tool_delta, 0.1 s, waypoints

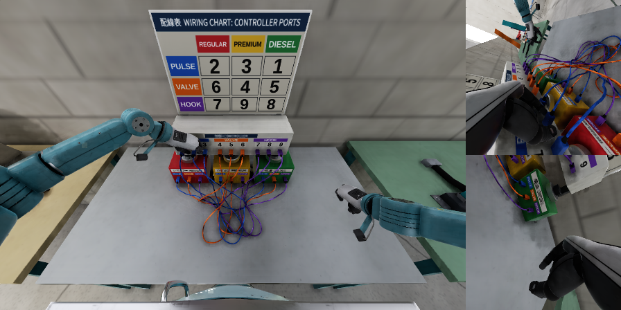R 408 526 262, 40 91 12, -29 0 96, 16, tips 15 25 124, 15 69 125, 6 43 74. L -151 421 422, 0 91 42, -100 0 0, 13, tips 15 -27 124, 15 -66 125, 6 -43 74. Base. Head 0 46. Camera 663, 0 72 69, 100 0 0

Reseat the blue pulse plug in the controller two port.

R500500500499501499499t501500500i500500500m500500500 L500501500500500500496t500495500i500504500m500500500 B500500500
